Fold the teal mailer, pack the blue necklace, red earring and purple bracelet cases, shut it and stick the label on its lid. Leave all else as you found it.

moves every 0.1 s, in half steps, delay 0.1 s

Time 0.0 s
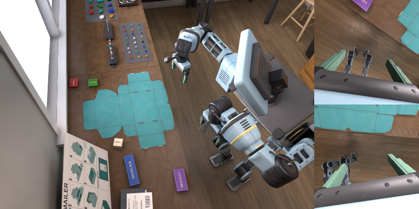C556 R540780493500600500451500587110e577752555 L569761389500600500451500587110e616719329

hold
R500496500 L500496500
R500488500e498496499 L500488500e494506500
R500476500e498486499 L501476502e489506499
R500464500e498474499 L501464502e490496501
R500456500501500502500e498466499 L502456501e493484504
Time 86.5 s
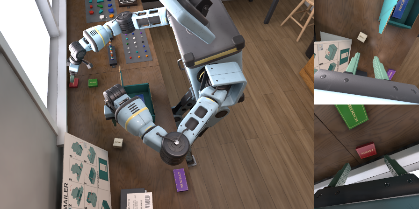C556 R383797502468595500500500400091e464730545 L466755396500600500598500519037e521707344

hold
hold
hold
R498522499
R498544499
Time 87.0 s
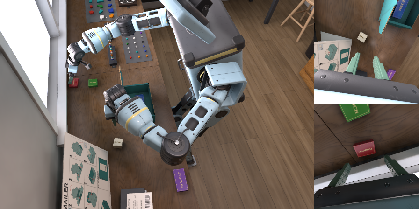C556 R380799501466594498506500400091e464731540 L466755396500600500598500519037e522707343

R498552499
R496546500
R498544499
R500538500
R500522500
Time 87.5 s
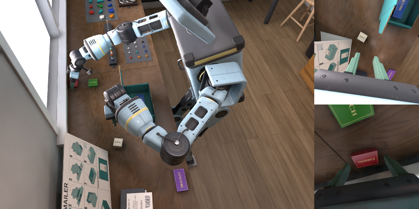C556 R380812501466594498506500400091e466736531 L466755396500600500598500519037e522707343

hold
hold
R500500500500500500467
hold
R500500500
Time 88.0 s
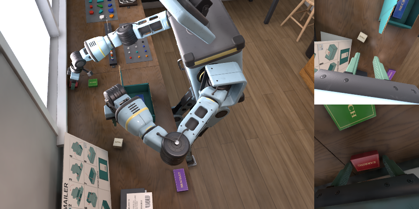C556 R380814501466594498506500400075e467737528 L466755396500600500598500519037e522707343

hold
hold
hold
R500498500500500500492
R506492501
R518486505e493494566
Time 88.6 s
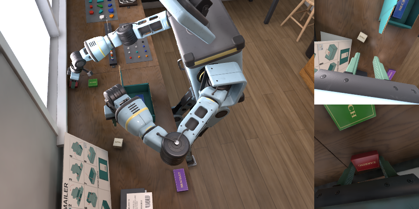C556 R380814501466594498506500400063e467737529 L466755396500600500598500519037e522707343

R530474507
R537466508
R524474506
hold
R501500498
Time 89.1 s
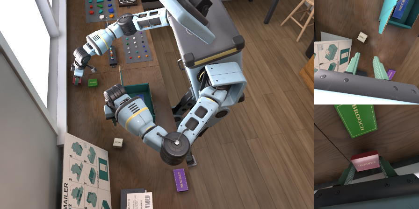C556 R386808503466594498506500400063e466735546 L466755397500600500598500519037e521707343

hold
R504496502500502500504
R528482519500510500500
R556468536500520500500
R574462545500526500500
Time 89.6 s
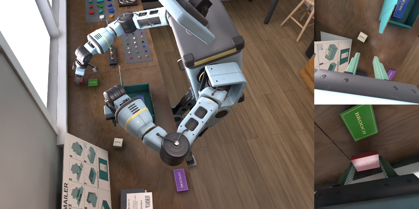C556 R390805505465594500500500400063e466734551 L466755396500600500598500519037e521707343

R586462547501530498500
R591466550501530498500
R594470549501532498500
R597476548501532498500
R597478548501530498500e533486562
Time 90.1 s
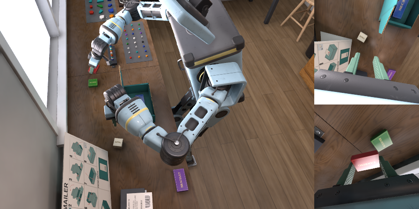C556 R414795517467594509473500404063e474730574 L466755396500600500598500519037e521707343

R598482546501530498500e535486559
R599482544501532498500
R602484537501532498500
R605486527501532498500
R606488512500532500500
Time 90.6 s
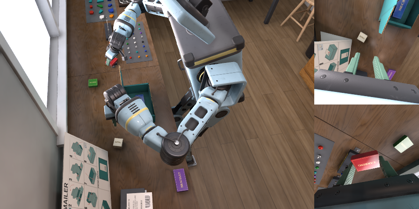C556 R440790529471594518447500415063e483728589 L466755396500600500598500519037e521707343

R609490498500534500500
R605494480501534498500
R599496461501532498500e475524462
R587498441501532498500e451514434
R573496425501534498500e433502407
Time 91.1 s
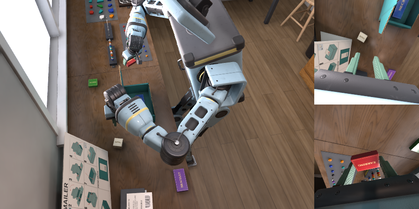C556 R468788524477594526424499435063e484732588 L466755396500600500598500519037e521707343

R557498412501534498500e428492386
R543498403500532500500e434480376
R536498399500532500500e442470369
R533496398500532500500e454464371
R531498397498530499500e467458373
